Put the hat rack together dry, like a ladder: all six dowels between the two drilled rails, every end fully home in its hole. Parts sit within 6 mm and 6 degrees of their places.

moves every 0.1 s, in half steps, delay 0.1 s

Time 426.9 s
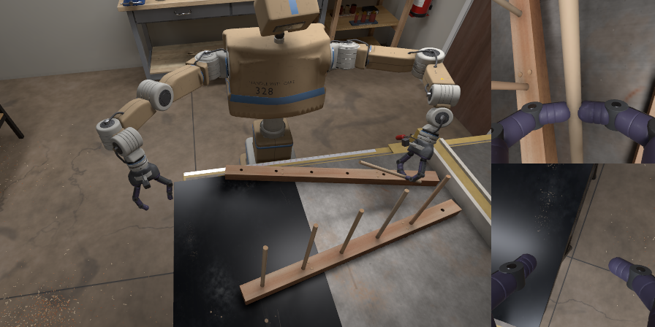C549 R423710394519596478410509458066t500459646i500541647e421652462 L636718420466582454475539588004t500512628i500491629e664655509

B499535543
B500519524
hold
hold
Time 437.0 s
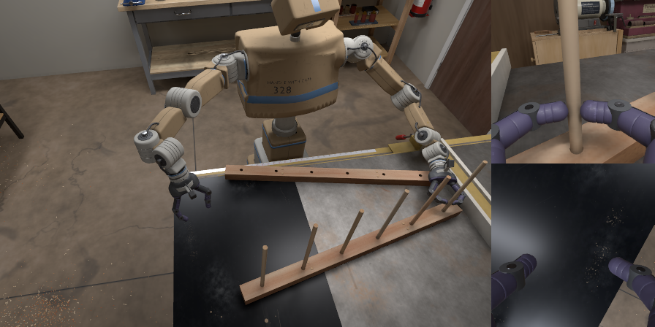C549 R456711384522596481416509447066t500459646i500541647e446653451 L671727399486507401401501514011t500515629i500488630e666703521

L503486534i500495500
L503480538
L505478537t500499500
L504482528
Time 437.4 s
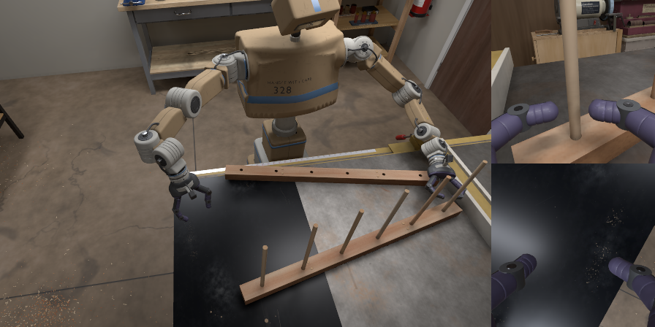C549 R456711384522596481416509447066t500459646i500541647e446653451 L672725405486507401401501514024t500521630i500480630e669703528

L502488518
hold
L500494504
hold
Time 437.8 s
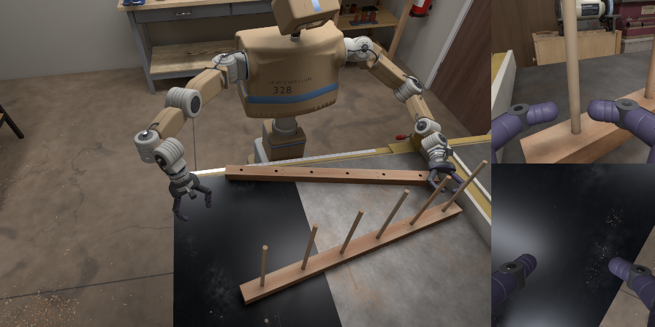C549 R456711384522596481416509447066t500459646i500541647e446653451 L672723408486507401401501514023t500520630i500480630e671702532

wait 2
Rt500495502i500505501
Rt500484503i500516502
Rt500474502i500526501
Rt500475499i500528499
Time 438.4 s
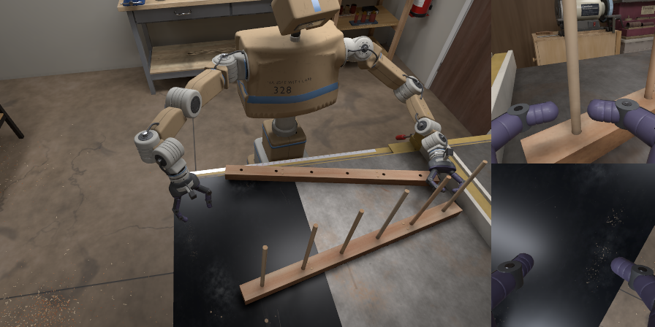C549 R456711384522596481416509447077t500452648i500546648e446653451 L672722409486507401401501514023t500520630i500480630e672702533

Rt500485498
Rt500490498
Ri500503499
Rt500498499
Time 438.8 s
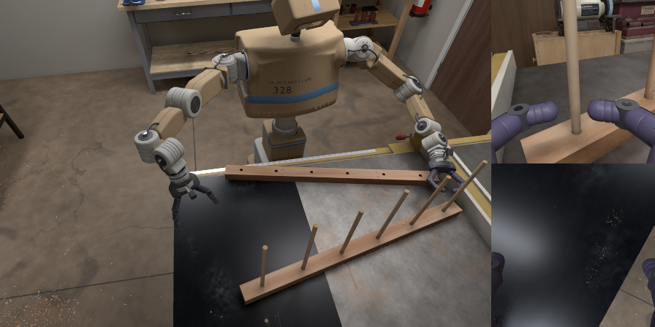C549 R456711384522596481416509447126t500427647i500573647e446653451 L672722408486507401401501514023t500520630i500480630e672702533

hold
R503490498497498502500
R510468482489494505500
R519436459475490509500e520484494 L499498503
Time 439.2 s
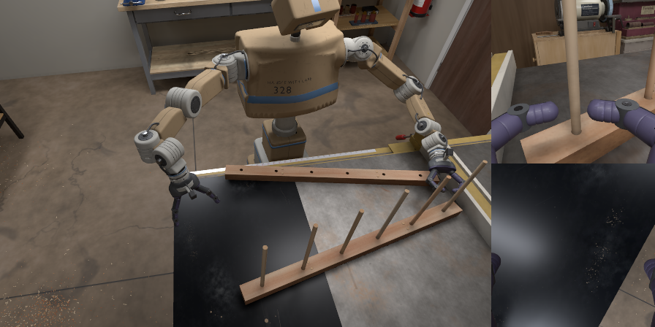C549 R456711384522596481416509447126t500425646i500574647e447652451 L672722408486507401401501514023t500520630i500480630e672702533

R533400441461482513500e532468494
R552362429451474520500e542458495
R576328425441466523500e550450496
R590320433436466519500e544458498
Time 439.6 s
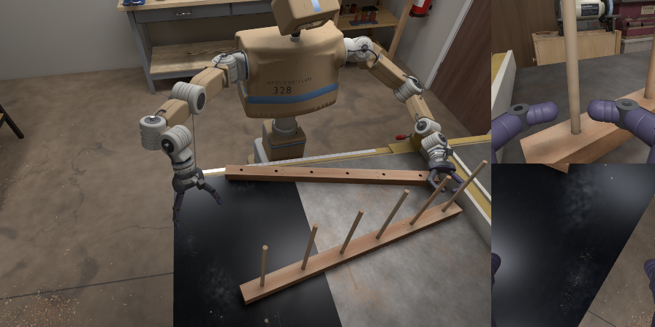C549 R463691371517590459424486437126t500425646i500574647e453646450 L672722408486507401401501514023t500520630i500480630e672702533

R592344448442472506500e529474501
R596376465451474494500e515488502
R611398481456468488500e509494499
R626424504466458491500e507496500
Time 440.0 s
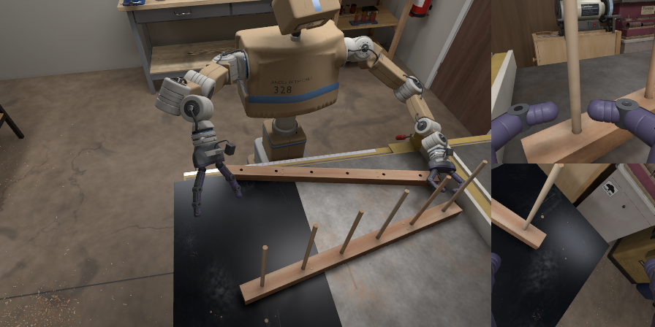C549 R483657358523568430440454435126t500425646i500574647e459639450 L673723409486507401401501514023t500520630i500480630e671702533

R640450529477450493500e508496502
R641480552488446496500e506496501
R627510568497446499500e503498501
R610536579507450503500e503500501
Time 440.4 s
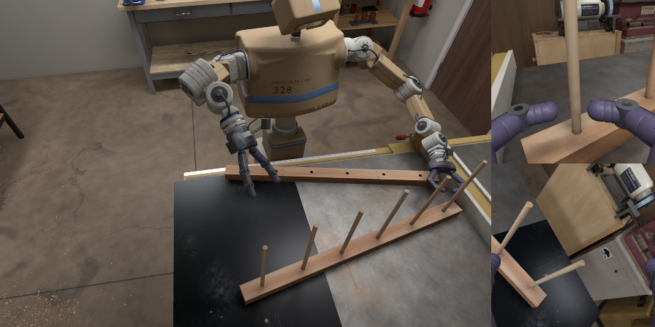C549 R512646362549554431461443428126t500425646i500574647e461637451 L673722409486507401401501514023t500520630i500480630e671701533

R588548581514454503500e504500500
R563550576517462504500e504498500
R540544562517470504500e506496501
R521532544512480504500e507498500
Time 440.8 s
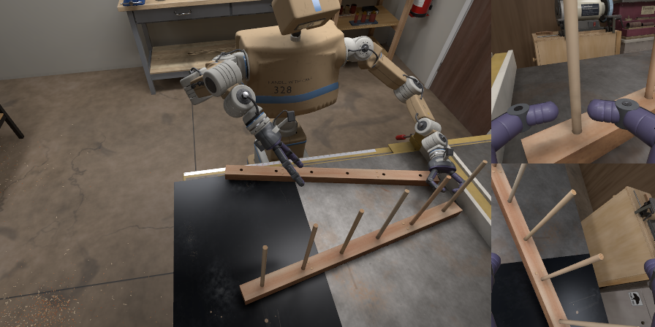C549 R533655379566560454488448415126t500425646i500574647e460637451 L673723409486507401401501514023t500520630i500480630e671702533

R508514523507490500500
R500506512
hold
R495498503500500500500
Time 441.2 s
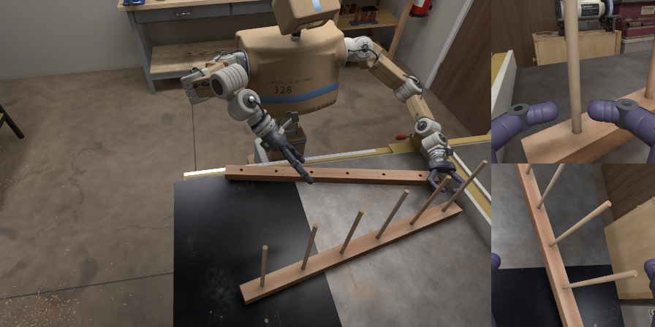C549 R536659385569563464497453412126t500425646i500574647e460637451 L673723409486507401401501514023t500520630i500480630e671702533

R497498502
Rt500511500i500489500 L496496505500504500500t500506500i500494500
Rt500513500i500488500 L490496511501510497500
Rt500512500i500489500 L481496519503518493500t500511501i500490500
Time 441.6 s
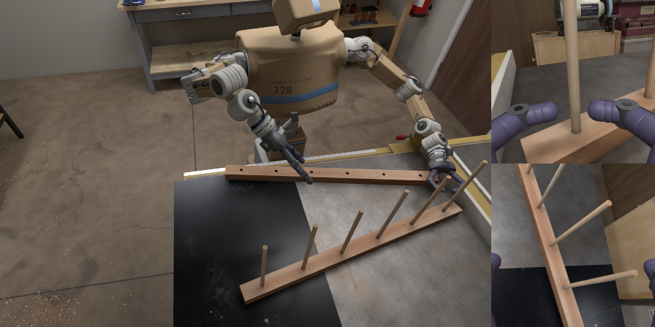C549 R536660385569563464497453412126t500428646i500572647e460637451 L672723409485507401401501515025t500521630i500479630e672701533

Rt500508500i500490500 L467496530508530490500t500511506i500481514
Rt500506500i500489500 L457496540510540486500t500516514i500480516
Rt500505500i500489500 L445494547511550481500t500516514
Rt500505500i500490500 L433494550512556478500
